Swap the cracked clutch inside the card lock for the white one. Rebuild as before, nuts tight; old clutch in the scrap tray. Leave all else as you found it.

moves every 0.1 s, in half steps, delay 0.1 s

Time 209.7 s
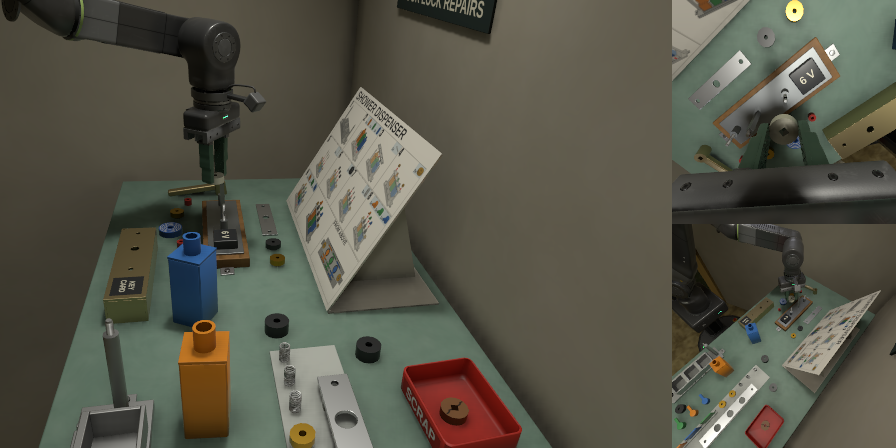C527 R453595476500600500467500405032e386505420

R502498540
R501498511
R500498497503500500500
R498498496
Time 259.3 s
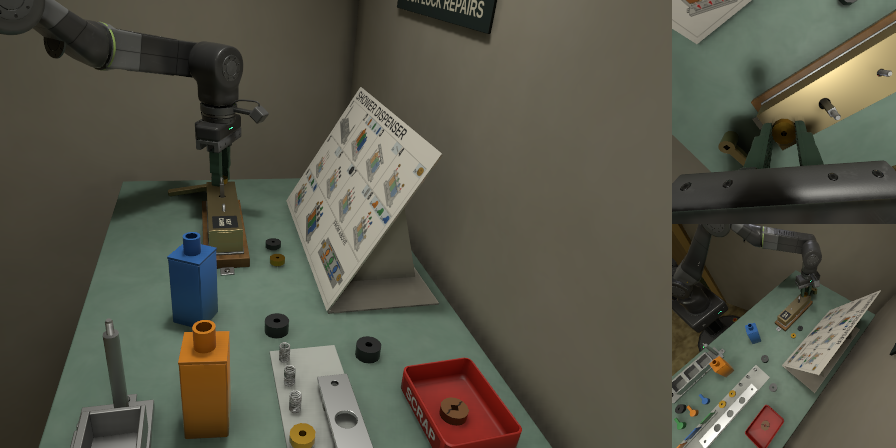C527 R450607500500600500466500406025e389519437

R499500499500620500500
R500500497500618500500
R500500497500618500500
R500500497500616500500
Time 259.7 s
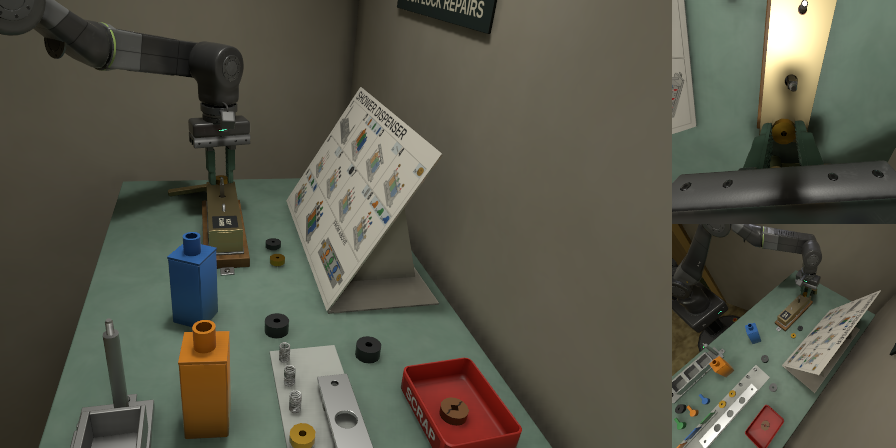C527 R450607500500600500406500465025e389519437

R500500497500602500500
R500500497500580500512
R499500499500546500500
hold
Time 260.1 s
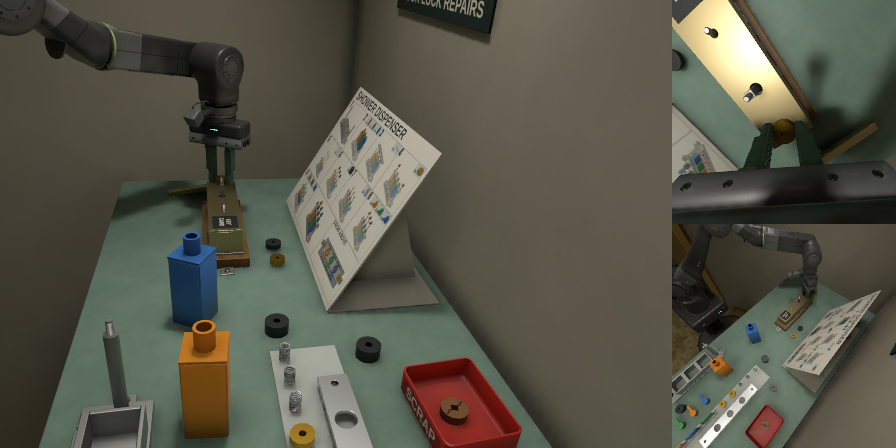C527 R450607500500600500405500531025e389519437

hold
hold
hold
hold
hold
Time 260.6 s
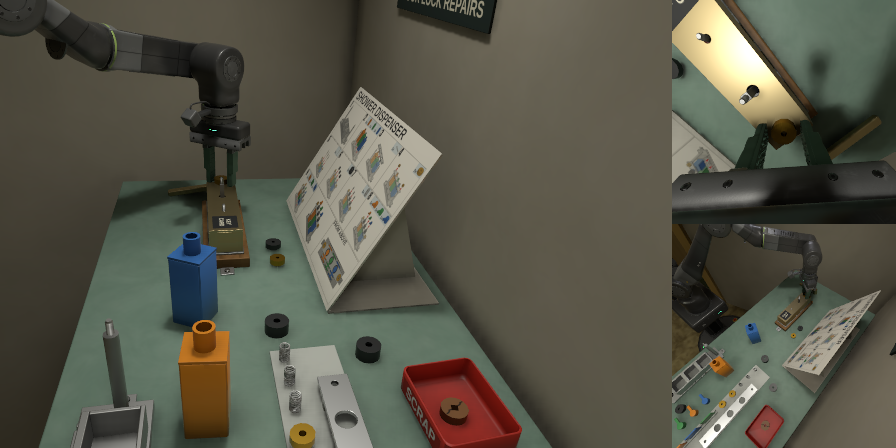C527 R450608500500600500406500534037e389519437

R498496496500470500500
R498496496500436500500
R498496496501406501500
R499498499501388501500
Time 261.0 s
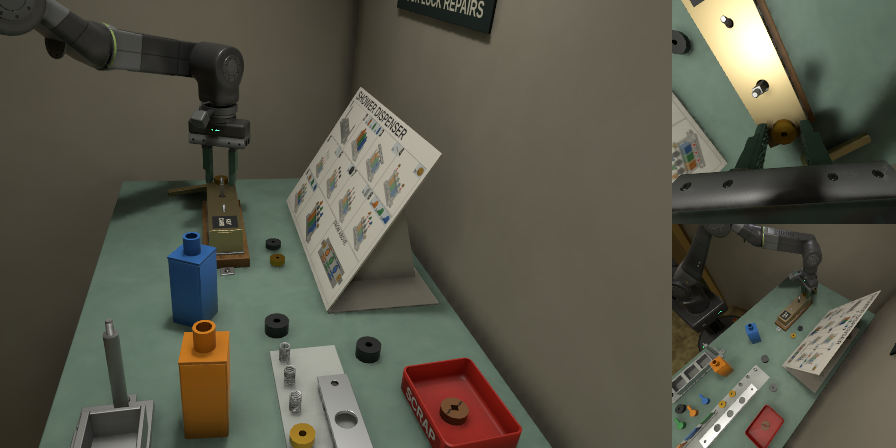C527 R450607500500600500400500503037e389519437

R500498497501380499500
R500498497501378499500
R499496499500378500500
R499498499500378500500
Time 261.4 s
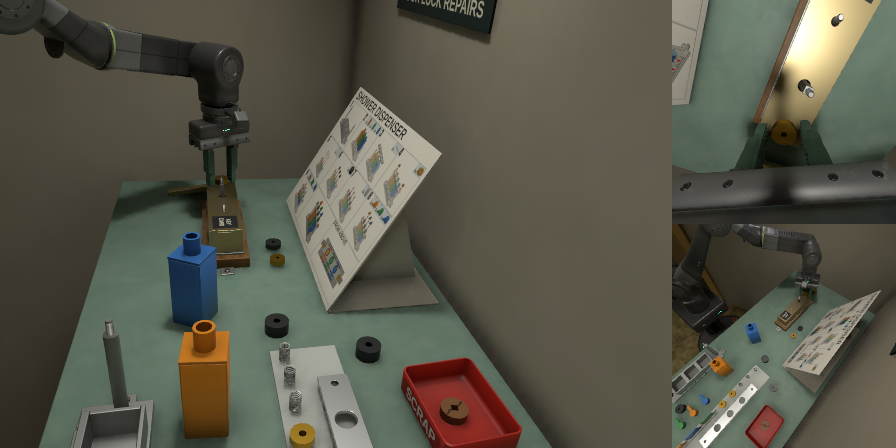C527 R450607500500600500434500425037e389518436

R497498497500378500500
R498498496500378500500
R500498497500378500500
R499498499500376500500
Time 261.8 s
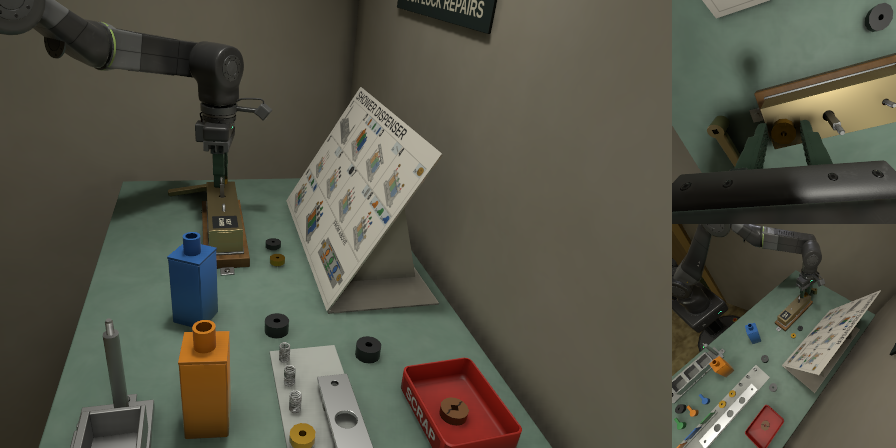C527 R450607500500600500517500401037e389519436

R499498499500376500500
R499498499500378500500
R500498497500378500500
R498498496500378500500
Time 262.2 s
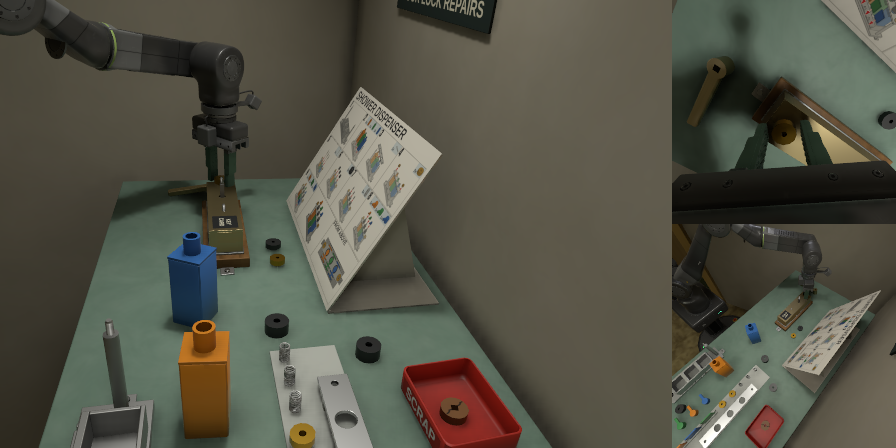C527 R450607500500600500588500452037e389519437

R497498497500378500500
R499498499500378500500
R499498499500378500500
R500498497500378500500
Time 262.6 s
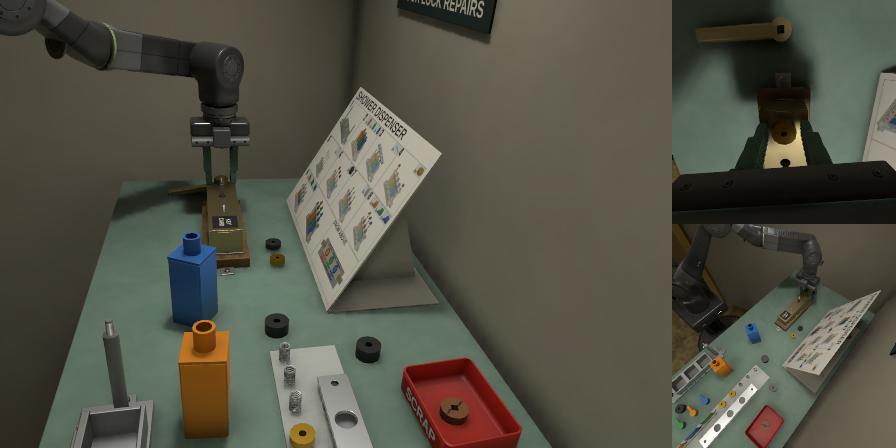C527 R450607500500600500592500539037e389519437

R500496497503378500500
R499498499503378500500
R497498497500378500500
R497498497500380500500
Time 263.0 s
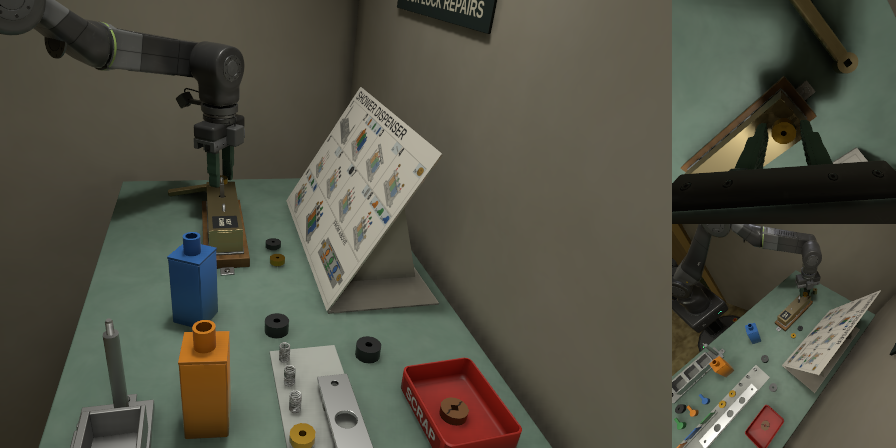C527 R450607500500600501527499596037e389519436

R500498497500396500500
R500498497501420499463
R499498499501454499500
hold
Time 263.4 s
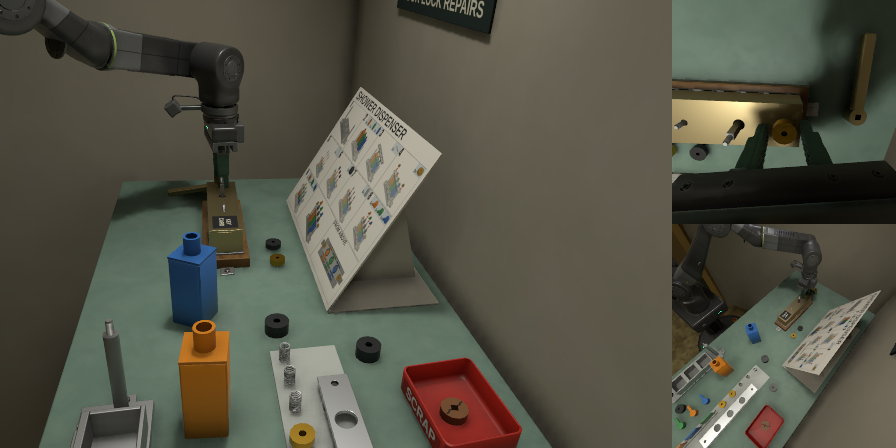C527 R450607500500600500460500592037e389519436

R499498499500498500500
hold
hold
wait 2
R500498497500530500500
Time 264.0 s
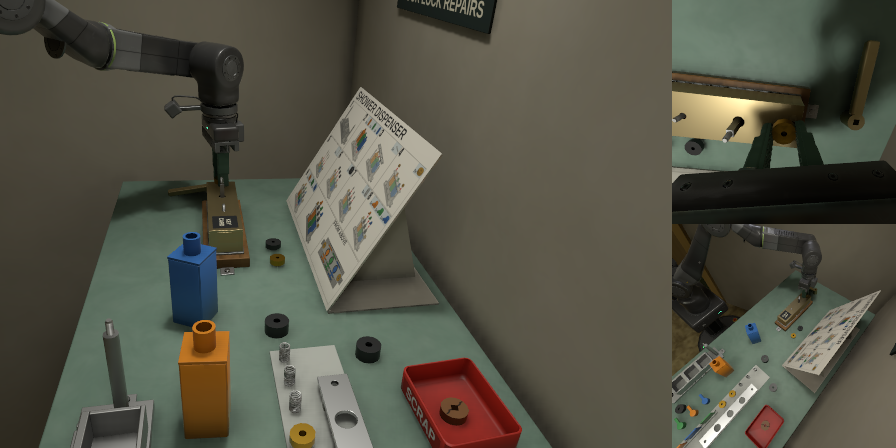C527 R450607500500600500457500590025e389519436

R500498497500564500500
R500498497500594500500
R499498499500612500500
R499498499500620500500
